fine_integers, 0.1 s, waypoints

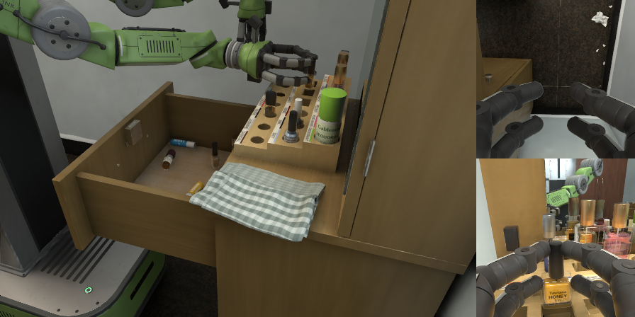R 638 146 271, 99 -12 0, -12 -99 0, 8, tips 19 -11 146, 18 12 146, -18 22 146, -18 -20 146. L 453 371 211, 0 0 -100, -1 100 0, 23, tips 19 20 146, 18 -19 146, -18 -19 147, -18 20 147. Base. Camera 725 -613 564, -24 78 -57, 95 30 1
63765,14642,27115,21604,-1335,21529,758,1869,-1138,14615,1842,1220,14613,-1842,2176,14596,-1842,-2027,14618,45276,37137,21123,-109,31394,-53,2330,1854,1988,14643,1842,-1941,14647,-1842,-1942,14659,-1842,1971,14665,0,0,0

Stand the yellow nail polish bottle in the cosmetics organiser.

63862,14642,26913,21767,-1411,21401,0,1868,3,14123,1842,-312,13932,-1842,526,14041,-1842,-389,14062,45220,37116,21100,-109,31389,-52,2267,1854,1927,14638,1842,-1943,14642,-1842,-1946,14654,-1842,1977,14661,-24,15,4
